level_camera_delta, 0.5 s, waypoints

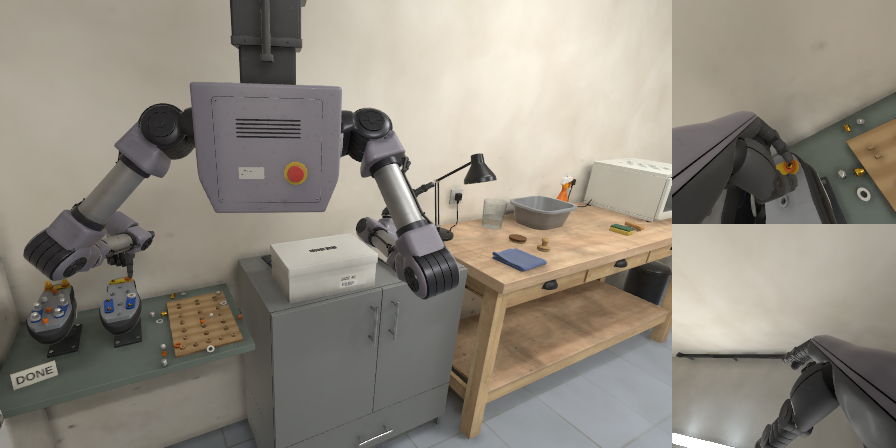R 253 246 1137, 72 -68 11, -50 -41 76, 96, tips 15 -12 123, 26 105 124, 5 106 125, -16 106 122, -40 102 103. L -669 610 1149, 1 100 -1, 60 -1 -80, 6, tips 15 -31 124, 22 -62 126, 5 -43 74, -11 -40 66, -27 -38 59. Base. Camera 813, 1 34 94, 100 -3 0

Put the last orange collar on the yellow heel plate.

R500500500 L637558404501557501501t500500500i500500499m500500500r500500499l500500500
